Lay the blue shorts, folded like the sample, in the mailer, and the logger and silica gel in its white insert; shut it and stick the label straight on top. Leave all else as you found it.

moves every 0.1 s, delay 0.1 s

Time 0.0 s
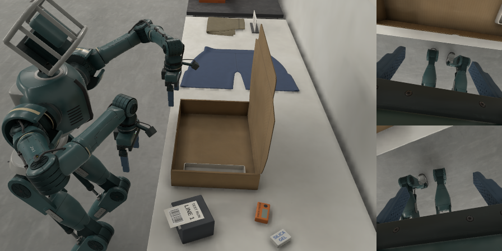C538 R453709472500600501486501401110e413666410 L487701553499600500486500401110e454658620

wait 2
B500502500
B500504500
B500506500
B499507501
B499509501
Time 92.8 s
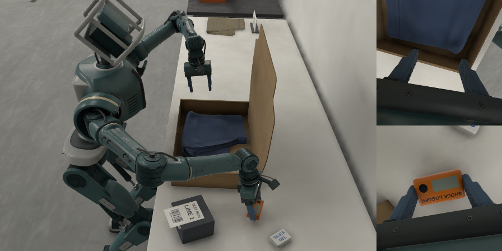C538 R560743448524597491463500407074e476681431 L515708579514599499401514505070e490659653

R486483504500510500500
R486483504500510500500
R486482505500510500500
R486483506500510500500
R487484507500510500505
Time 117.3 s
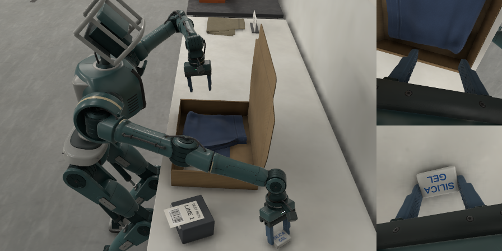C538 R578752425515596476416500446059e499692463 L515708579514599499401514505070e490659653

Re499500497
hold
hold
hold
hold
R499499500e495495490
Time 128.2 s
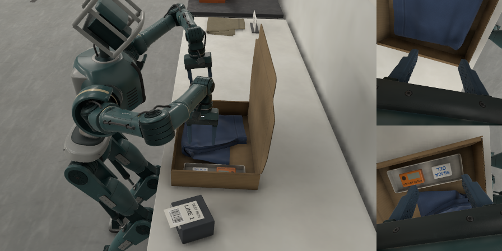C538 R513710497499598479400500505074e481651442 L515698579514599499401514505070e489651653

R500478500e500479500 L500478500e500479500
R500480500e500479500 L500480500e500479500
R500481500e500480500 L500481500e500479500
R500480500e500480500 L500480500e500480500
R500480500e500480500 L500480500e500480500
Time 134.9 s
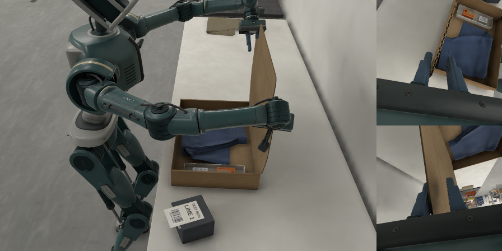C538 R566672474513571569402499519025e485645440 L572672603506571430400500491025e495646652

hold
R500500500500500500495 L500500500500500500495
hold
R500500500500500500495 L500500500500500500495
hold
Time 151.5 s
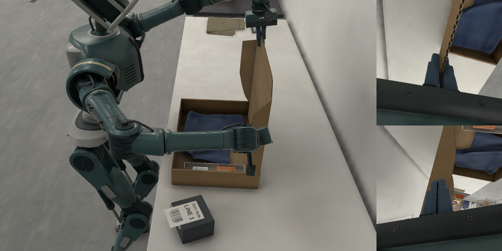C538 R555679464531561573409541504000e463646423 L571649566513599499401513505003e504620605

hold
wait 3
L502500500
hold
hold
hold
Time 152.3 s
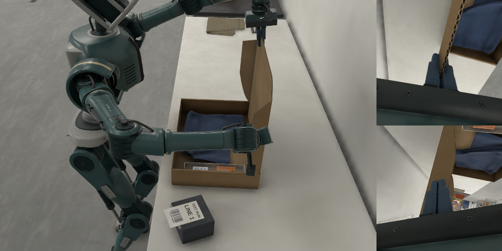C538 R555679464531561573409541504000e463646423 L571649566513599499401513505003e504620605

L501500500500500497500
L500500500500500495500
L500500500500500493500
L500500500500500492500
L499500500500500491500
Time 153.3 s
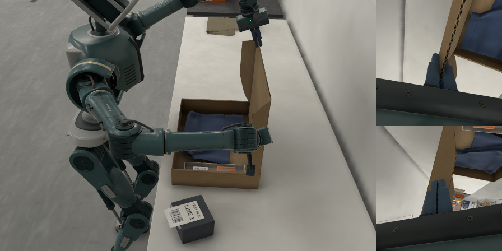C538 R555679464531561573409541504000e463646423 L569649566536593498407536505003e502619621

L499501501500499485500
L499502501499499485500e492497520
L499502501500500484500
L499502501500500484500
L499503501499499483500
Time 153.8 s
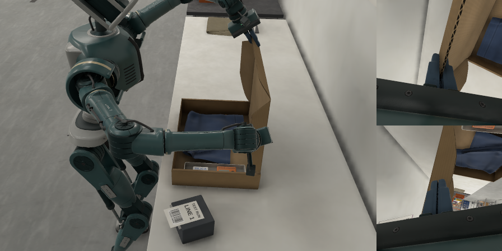C538 R555679464531561573409542504000e463646423 L567650566559581497419559504003e498618631

L500503501499499483500
L499504501500499483500
L499504501500499483500
L499505501500499483500
L500505501500499483500e498504506
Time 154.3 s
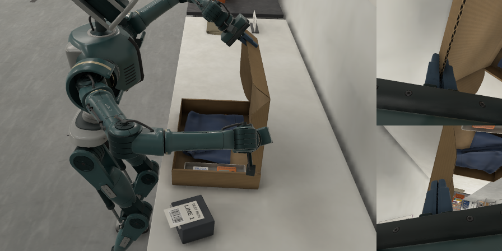C538 R555679464531561573409541504000e463646423 L566651566581559495441581503003e495619639

L500506501500499483500e500505504
L501506501500499483500e503508502
L501507501500499484500e505510501
L501507501500499484500e506512500
L501507501499499484500e507513498
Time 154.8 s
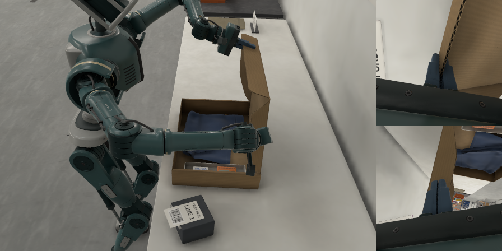C538 R555679464532561573409542504000e463646423 L565653566595530494470595502003e495623642

L501508501499499484500e507512497
L502508501500499484500e508514495
L502509501500499485500e509516494
L502509501499499486500e509515493
L502509501499499486500
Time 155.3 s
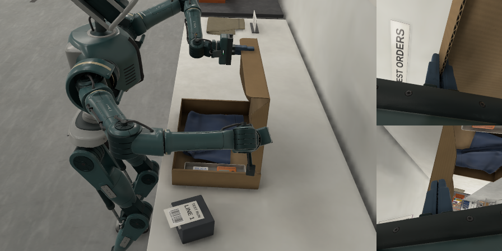C538 R555679464532561573409542504000e463646423 L565655566600498494502600500003e499630640

L502510501500499487500
L503510501500499487500
L503510501499499488500
L503510501499499489500
L503510501500499490500
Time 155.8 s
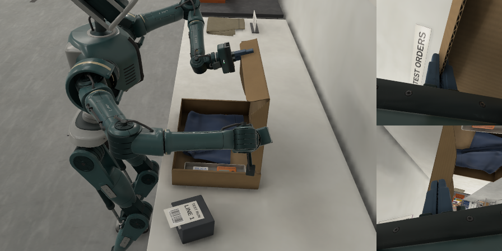C538 R554679464532561573409542504000e463646423 L565656566595470494530595498003e503638637

L503511501500499490500
L503511501499499490500e505522495
L504511501499499492500e503527499
Re500498500 L504511501500498493500e502524498
L504511501500498494500e503520497
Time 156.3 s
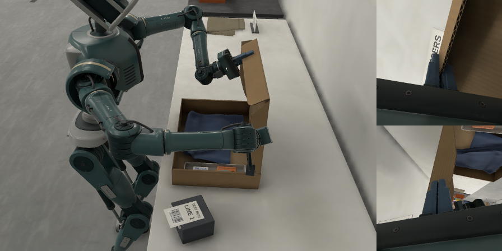C538 R554679464532561572409542504000e463646423 L565657566586449494551586497003e506647634

Re499497500 L504511501499499495500e502517496
Re499500500 L503511501499499495500e501516496
L503511501500499496500e501516496
L503511501500499498500e500513499
hold
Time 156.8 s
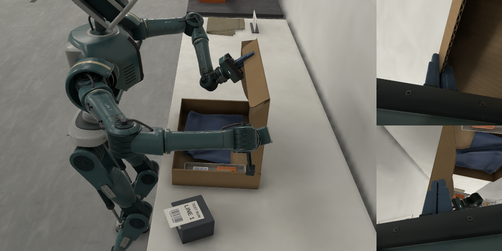C538 R554679464532561573409542504000e463645423 L566658566578438495562578496003e506655632

L502511501500499502500
hold
hold
L503506501500499504510
L502502502500499506515
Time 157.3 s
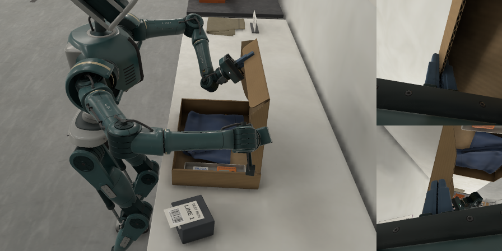C538 R554679464532561573409542504000e463645423 L566658566577437495563577496003e506656632

L501499502500499509500
L499498502500498512508
L498499502501498515500
L499499501501499516508
L499498501501500516500e495485510
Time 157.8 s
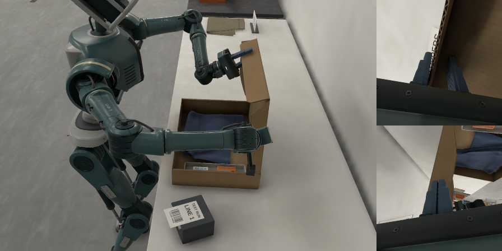C538 R555679464531561573409541504000e463645423 L565657566589455495545589498031e505653637

L497498500501500516507
L497497500501500516500
L497497500501500516508
L497496501500500516500
L497495500500500515505
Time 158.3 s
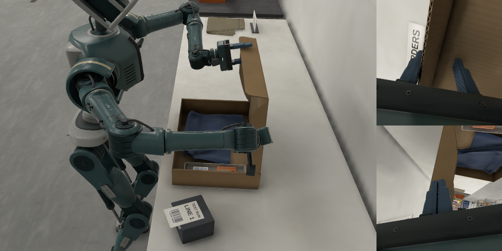C538 R555679464531561573409541504000e463645423 L564655567599484495516599499050e502646642

L498495500501500515500e495482504
L498495500501500516505
L498494500501500514500
L499496500501500512500
L501497501500500510500
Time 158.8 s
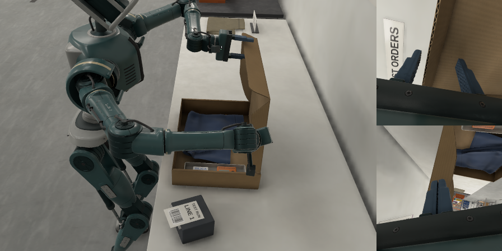C538 R555679464531561573409541504000e463645423 L562653566599512495488599501060e499638644

L501498500500500507500
L500499500500500504500
hold
hold
hold
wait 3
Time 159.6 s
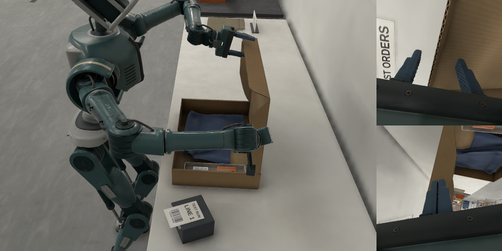C538 R555679464531561573409541504000e463645423 L562652567598521495479598501060e498635644

hold
L491499500
L482498500500500500497
L477497501
L475496501
L477497501e497493501
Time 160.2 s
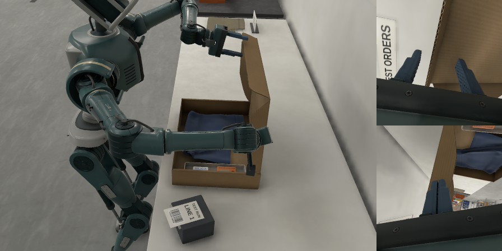C538 R555679464531561573409541504000e463645423 L554651567598521495479598501060e498634645

L481498501500500500491
L486500503498503504500
L490503505496506508494
L493504510495507509500
L495505514495507510495
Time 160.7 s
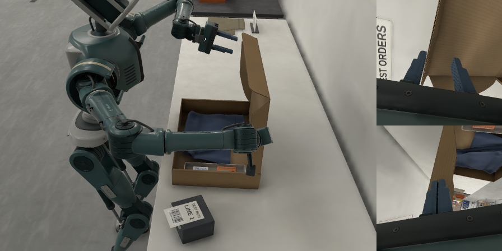C538 R555679464531561573409541504000e463646423 L546651569595528488472596498044e494633649

L496506518495507510500
L496507522495507509494
L496507525495507509500
L497507526495507510494
L498508528495508510500
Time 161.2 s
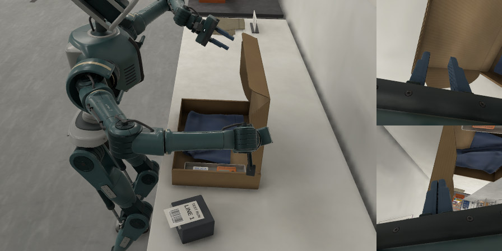C538 R555679464531561573409541504000e463646423 L543654580586543473454589494028e479639666

L498509529495508510495
L498508530495507510500
L499508529495507509494
L500509528495507509500
L500510526495507510495
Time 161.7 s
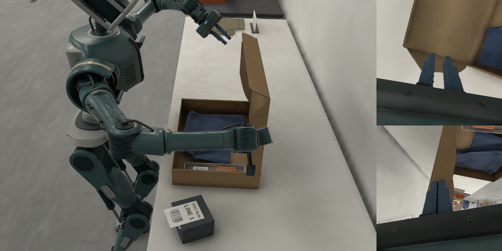C538 R555679464531561573409541504000e463646423 L543659596572554457438578493016e460646678

L499510524495507510500
L500509521495507510500
L502510519495507509500
L506511518495507508497
L510513518496507508500
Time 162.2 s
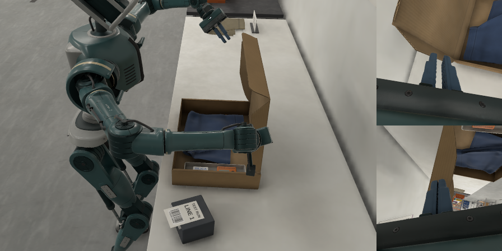C538 R555679464531561573409541504000e463646423 L543664609556560442425565495006e452649681

L513514517496507508500
L515515515495506509500
L517515513496506509495e520496493
L517514508496506508500
L517512504496506507500
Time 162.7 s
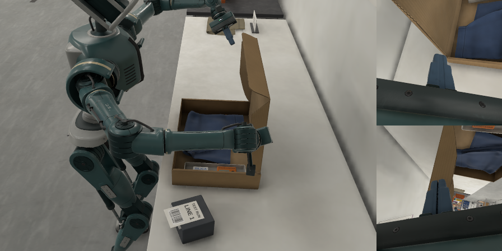C538 R555679464532561572409542504000e463645423 L552672617538562431415552500000e459649679

L517514500497505506500
L518513496497503505500
L516512494498502504500
L513509494498502504500
L508505496
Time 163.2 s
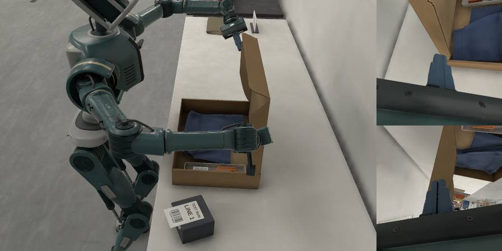C538 R555679464531561572409541504000e463645423 L561679616526561425410543504000e472650673

hold
hold
hold
R500500502 L500500498
R500500505 L500501495
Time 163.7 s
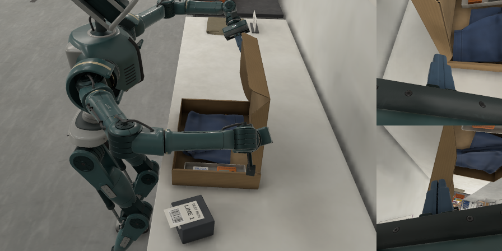C538 R555679464531561573409541504000e463645423 L562679615525561425409542504000e475650671

R500500508 L499500492500501500500
R500500510 L499500490
R500500512 L499501488
R500500513 L498501487
R500501514 L499500487
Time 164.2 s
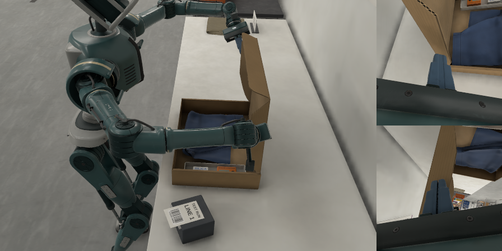C538 R555679469532561573409541504000e463645423 L561680610524561424409542505000e475650671

R500501514 L499500486
R500501514 L499500486e503496498
R500500515 L499500486
R500501515 L499501486
R500501513 L499501486
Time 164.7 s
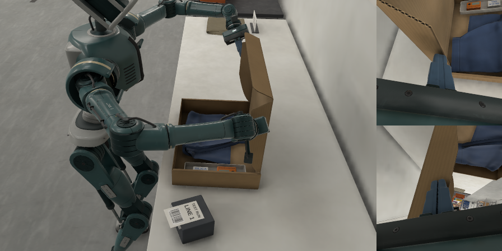C538 R555679477531561573409541504000e464645423 L561679602524561424409542505000e477649670

R500501512 L499500487
R500501511 L499500489
R499500510 L499500491
R499500508 L499500493
L500500496
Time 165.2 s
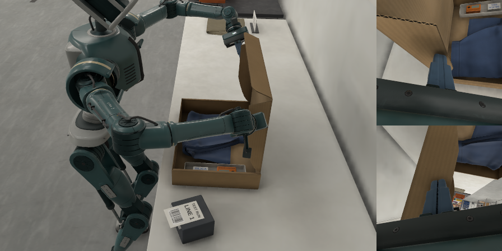C538 R554680483531561572409541504000e465644424 L560680597524561425409542505000e478649669

R501500502
hold
hold
R498500501 L498501499
R496501501 L496502499
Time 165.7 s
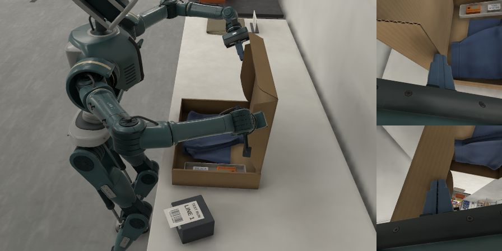C538 R554680483531561572409541504000e465644424 L560680596524561424409542505000e478649669

R494502500 L494503500
R493503500 L492503500
R491503501 L491504500
R490503501 L490504500
R489504501 L488505500
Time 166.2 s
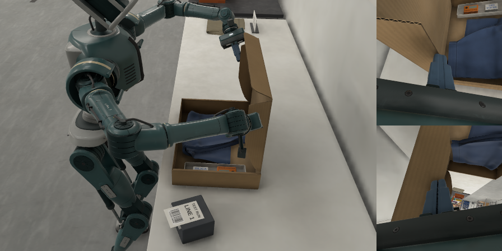C538 R550681483531561572409541504000e462645422 L556681596524561424409542505000e476650670

R488505501 L487506500
R487506501 L487506500
R487506501 L487506500
R486506501 L487507500
R486507501 L486508500
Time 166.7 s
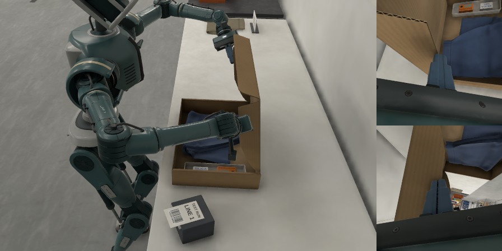C538 R543684484532561572409541505000e456646419 L549684596524561424409542505000e470651674

R487508501 L486509500
R487509501 L487508500
R487509501 L487509500
R487509501 L488509500
R488509502 L489509500
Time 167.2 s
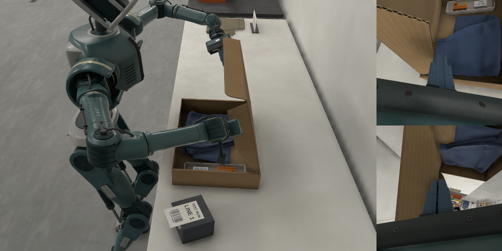C538 R536688484532561572409541505001e450648417 L542689597524561424409542505000e464652677

R490508500 L490508501
R491508500 L490507501
R491508500 L491507501
R492507500 L493507501
R494506500 L494506500
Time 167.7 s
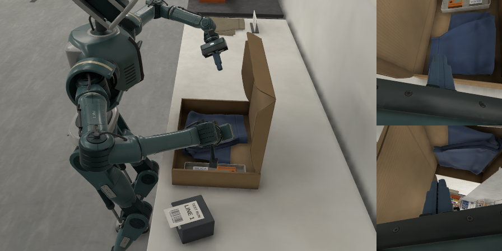C538 R530693484531561572409541505000e445650416 L536693597524561424409542505000e460653678

R495505500 L495505500
R496504500 L496504501
L498503501
hold
hold
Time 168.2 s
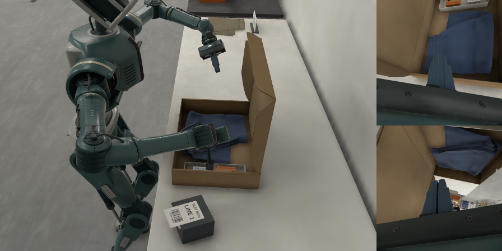C538 R528695485532561572409541505000e443651415 L534695597524561424409542505000e458654679

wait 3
L500499499
hold
L500499500
hold
hold
R501498493500498499508 L502498506500502499510
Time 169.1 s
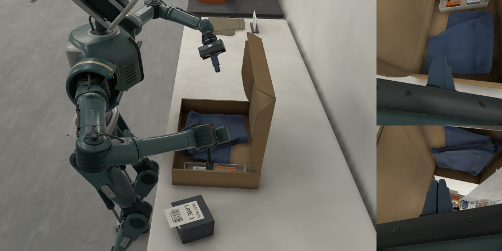C538 R528695485531561572409541505000e443651415 L534695597524561424409542505000e458654679

R503496486500496499512 L505496513500503499513
R507495481501495499500 L509495518500504499500
R509494478501495499506e504500502 L512493520500505499507e504496499
R511492477500496499500e507495502 L513492520499505498500e504496500
R512492479500496499506 L514492519499504498506
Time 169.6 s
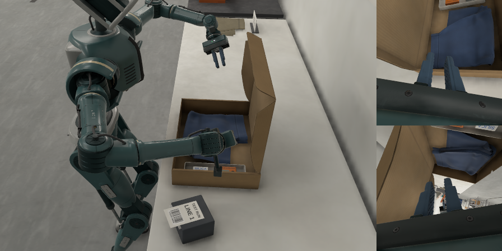C538 R532692475527560575410543498018e444651415 L539692605520560423411544511019e459653679

R514492484500495498500 L515492516500504499500
R515493489500495499511 L515492511500505499510
R517491493500496499500 L516491507500505499500
R518490497500496498512 L517491504500504499512
R520491498500496498500 L519490501500504498500
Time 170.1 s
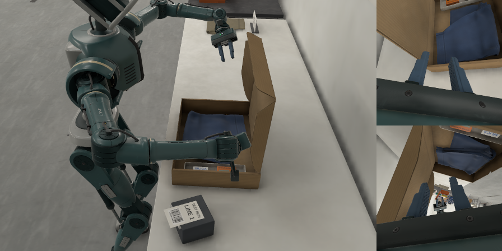C538 R540687468522559578412546490040e453649418 L547687612514559421413546518040e465653676

R522490498500495499511 L521490500500505498512
R522490499500495499500e526494514 L523490500500505498500e525495484
R522491499500496498512e526494515 L524491499500504499511e525494485
R521492499500496498500 L522491498500504499500e526496482
R520494500500495499504 L520493497499505498503
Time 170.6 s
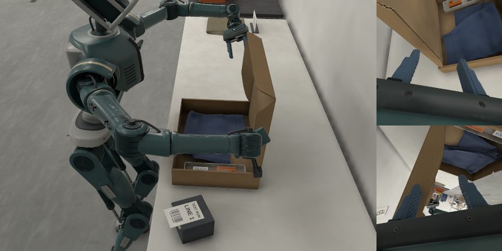C538 R552682467517558579414549483066e466647424 L559682612509559420416549526066e478651669

R519496502500496499500 L519496496499504498500
R519497505500496498500 L519497494500504499500
R519497507500496498500 L519497491500504499500
R519498509500496499504 L518498489500504499504
R518499511500497499500 L516499487500503499500
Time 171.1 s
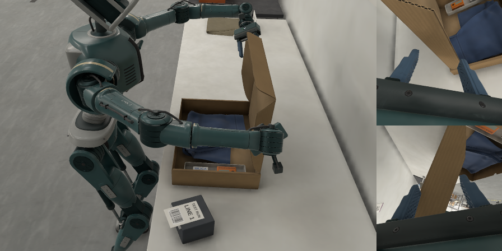C538 R562680470512558581417551476072e481647435 L570679609504558418420551533072e491651657

R516498513500497499500 L514499487500503499500
R512499512500496499500 L511499488500504498500
R509499511500496499500 L509500489500504498500
R505499509500496499500 L505500491500503499500
R502500508500496499503 L502500492500503499503
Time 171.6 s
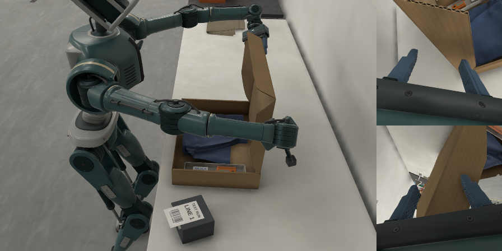C538 R570679476507557582420553470072e493649451 L576679602499558418424553538072e501651644

R501501507500497499500 L501500493500504499500
R501500507500497499497 L500500493499504499497
R501500506 L499500493
R499500507 L498500494500500500495
R498500506 L497500494
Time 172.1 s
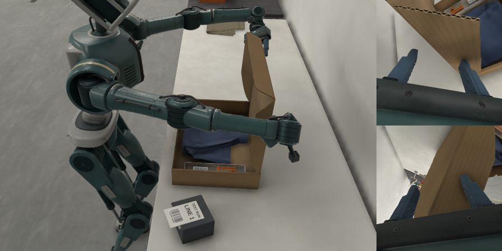C538 R570679480504557582423554466072e497650459 L576679598496557418427554542070e503651639

R497500506500500499496 L496500494
R497501506 L496501494
R496501506500500500497 L496501495500500500495
R496501506 L497500495
R497501505501500500497 L497500496500500500497
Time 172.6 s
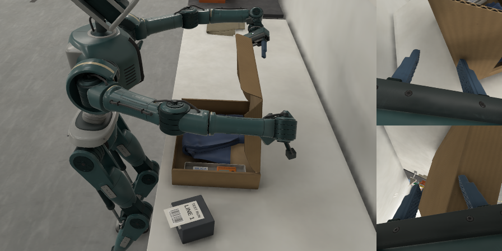C538 R568680483504558582423554466065e492649450 L574679595496557418427554542065e501651643

R497501505 L496501496
R497501506500500500497 L496501496500500499497
R497501506 L497501495
R498501505500500500497 L497502495499501500497
R498501504501500500500 L498502496
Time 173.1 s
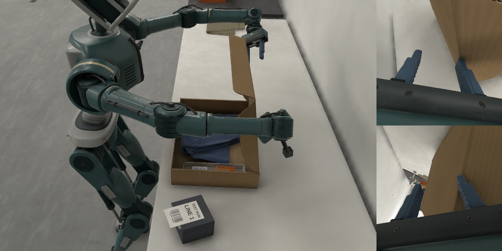C538 R567680485504558582423554465056e490648446 L572680593496558418427555542056e500652646

R498501505 L498501495
hold
hold
hold
R499500504500499500500 L499501496500500499500
R498501504500499499500 L497501496500501499500
